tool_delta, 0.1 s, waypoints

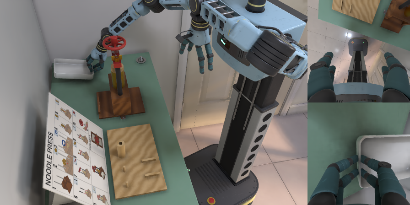R -329 1047 1308, -44 89 -10, -87 -45 -21, 0, tips 19 -6 129, 19 6 129, -19 7 129, -19 -6 129. L 159 671 900, 0 100 0, -49 0 87, 112, tips 19 66 131, 19 -66 131, -19 -66 131, -19 66 131. Base. Camera 1083, 1 71 71, 100 -1 0

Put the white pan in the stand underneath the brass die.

R501508483501500500500t500526482i500462467m500462467r500539466 L500500500500500500500 B500500500
